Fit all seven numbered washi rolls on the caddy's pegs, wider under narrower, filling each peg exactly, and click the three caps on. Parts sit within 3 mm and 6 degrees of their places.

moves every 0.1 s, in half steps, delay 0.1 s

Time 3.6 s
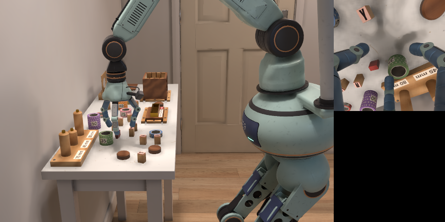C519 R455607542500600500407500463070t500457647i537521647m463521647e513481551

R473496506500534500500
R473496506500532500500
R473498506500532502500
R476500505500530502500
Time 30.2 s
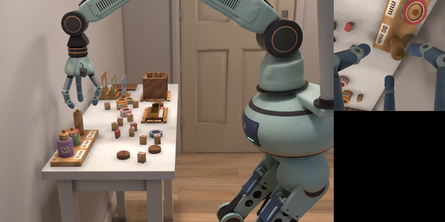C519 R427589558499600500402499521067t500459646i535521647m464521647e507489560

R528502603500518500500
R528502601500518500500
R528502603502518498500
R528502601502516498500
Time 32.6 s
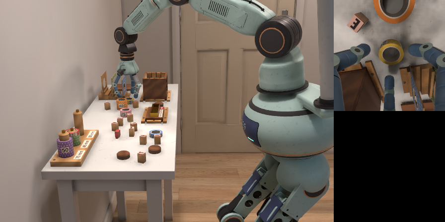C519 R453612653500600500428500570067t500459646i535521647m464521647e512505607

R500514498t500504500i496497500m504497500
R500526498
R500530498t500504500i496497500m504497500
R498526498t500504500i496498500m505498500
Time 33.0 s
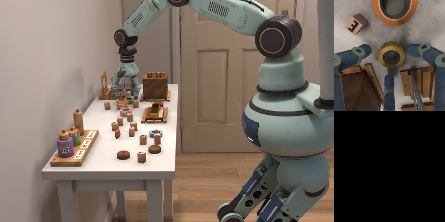C519 R453615653500600500428500570061t500462646i533519647m467519647e511507607

R500520500t500504500i496498500m505498500
R500512500t500504500i496498500m505498500
Rt500504500i496498500m504497500
Rt500504500i496498500m504497500
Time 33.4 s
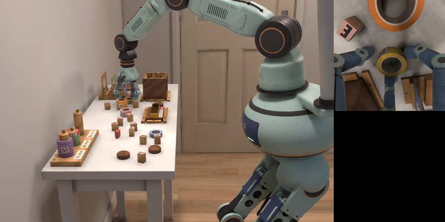C519 R453620653500600500428500570049t500467646i528516647m472516647e510510608

R500500500t500504500i496498500m504497500
Rt500504500i496497500m505498500
Rt500504500i496497500m505498500
R500498500t500503499i495497498m505497498
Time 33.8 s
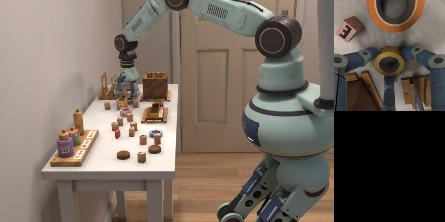C519 R453620653500600500428500570041t500471647i525514647m476514647e510510608

R500488500t500510496i486492493m514492493
R500472500t500517493i477487488m522487488
R500448500t500519492i476487487m524487487
R500428500
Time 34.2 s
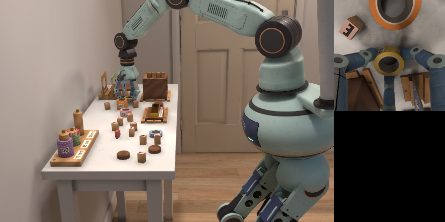C519 R453615653500600500428500570038t500472646i523513646m477513646e511506607

R500410498i477487488
R499402492
R491422461500496500500
R482448426500490500500
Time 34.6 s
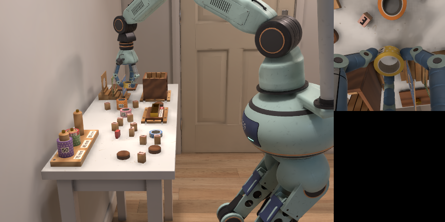C519 R452596651499600500428499569038t500473646i523513646m477513646e515494602

R476474402500486498500
R473490393500484498500
R475498394500484498500
R475496392498484500500
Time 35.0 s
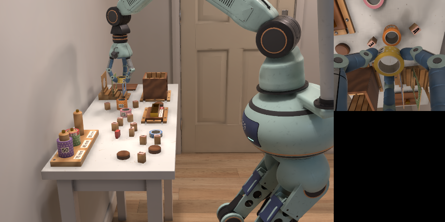C519 R447591630500600501421499561038t500473646i523513646m478513646e514487590

R475496394498482500500
R475496392498482500500
R473496393500484500500
R473496393500484500500
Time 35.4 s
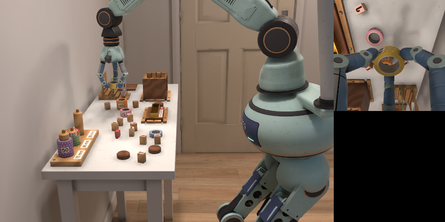C519 R442590606500600500414500551038t500473646i523513646m478513646e513484579

R475498392498482500500
R475498392498482500500
R473496395500484500500
R473496393500484500500
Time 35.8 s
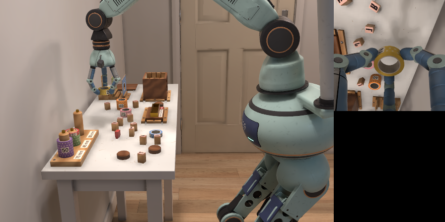C519 R437590583500600501408499539038t500473646i523513646m478513646e511484568

R475498394498484500500
R475498392498484500500i477488488m523486487
R475498394498484500500
R473498395498482500500
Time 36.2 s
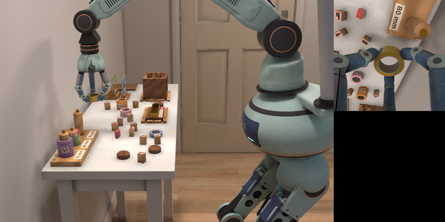C519 R431589559500600501404500527038t500473646i523513646m477512646e508487558

R473502393500482500500
R475506394500484500500
R475508392498484500500
R474508397498484500500
